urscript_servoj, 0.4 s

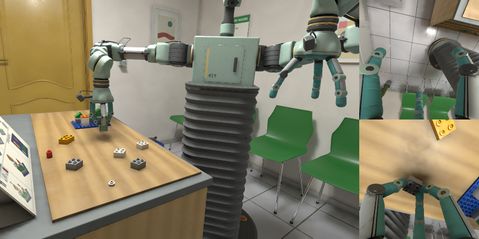R joints 98 87 -111 122 -125 93 -31, 332 -450 63, 1 0 -100, -78 -62 -1, 20, tips 0 -37 147, 6 6 146, -7 5 146. L joints 104 44 -88 103 -120 124 -73, 480 226 250, 0 0 -100, 0 -100 0, 142, tips 0 82 147, 71 -41 147, -71 -41 147. Torso joints 339. Base. Camera 1067 27 298, -95 -21 -23, -22 97 6
servoj([1.7174, 1.5229, -1.9434, 2.1208, -2.1772, 1.6304, -0.5494]) # right
rq_move(219) # right
set_thumb([0.000, -0.037, 0.147]) # right
set_index([0.006, 0.006, 0.146]) # right
set_middle([-0.007, 0.005, 0.146]) # right
servoj([1.8223, 0.7680, -1.5292, 1.7898, -2.0991, 2.1612, -1.2788]) # left
rq_move(0) # left
set_thumb([0.000, 0.082, 0.147]) # left
set_index([0.071, -0.041, 0.147]) # left
set_middle([-0.071, -0.041, 0.147]) # left
set_torso([0.339])
set_base([0.000, 0.000, 0.0000])

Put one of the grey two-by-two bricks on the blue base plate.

servoj([1.7199, 1.7802, -1.9204, 2.2111, -2.2432, 1.7062, -0.0485]) # right
rq_move(246) # right
set_thumb([0.000, -0.023, 0.143]) # right
set_index([0.000, -0.003, 0.141]) # right
set_middle([-0.001, -0.006, 0.140]) # right
servoj([1.8221, 0.7665, -1.5302, 1.7874, -2.0996, 2.1611, -1.2800]) # left
set_base([0.000, 0.000, 0.0002])
